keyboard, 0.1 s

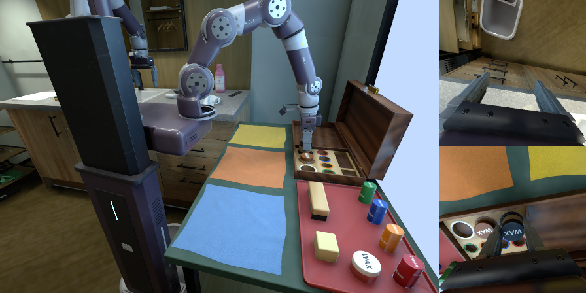R 324 373 735, 9 100 -3, 27 0 96, 45. L -367 175 1051, -1 100 -1, -96 -1 27, 94. Base. Camera 431, -2 45 89, 100 4 0

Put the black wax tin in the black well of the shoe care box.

R> x5
